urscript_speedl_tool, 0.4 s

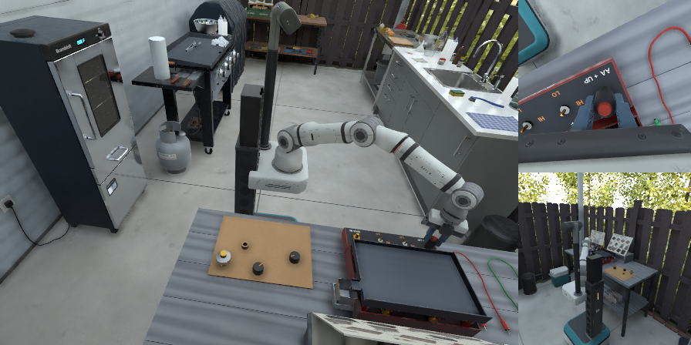R 683 771 612, -1 100 0, 89 1 -45, 30. Base. Camera 1726, 4 63 78, 100 -7 0

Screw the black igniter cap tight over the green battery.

speedl(in_tool([0.002, -0.001, 0.001, -0.01, 0.00, 2.10]), a=5)
rq_move(255)
set_base([0.000, 0.000, 0.000])
